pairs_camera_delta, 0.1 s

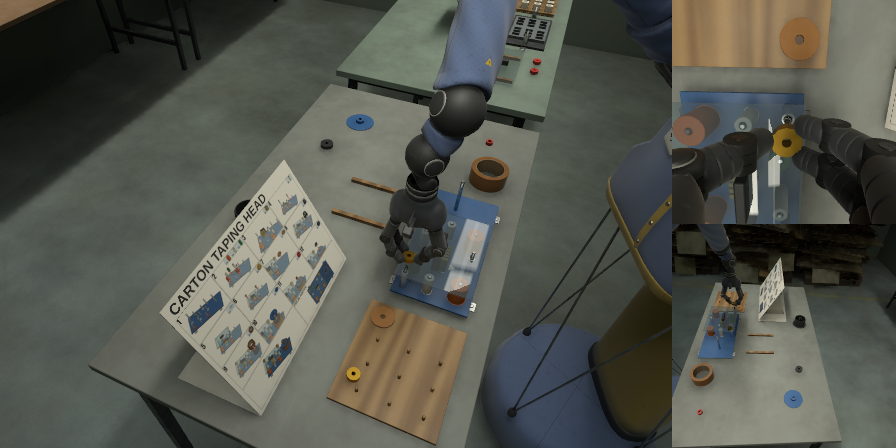R 159 63 1004, 0 69 72, -90 -32 31, 16, tips 0 -21 176, 15 18 178, -15 18 178. Base. Camera 903, 0 -69 -73

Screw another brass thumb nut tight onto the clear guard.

position x=+0 y=+1 z=-1 grip=-14 thumb thumb_x=+0 thumb_y=+12 thumb_z=-4 index index_x=+0 index_y=-9 index_z=-3 middle middle_x=+0 middle_y=-11 middle_z=-4 | base forward=+0 left=+0 turn_left=+0.0
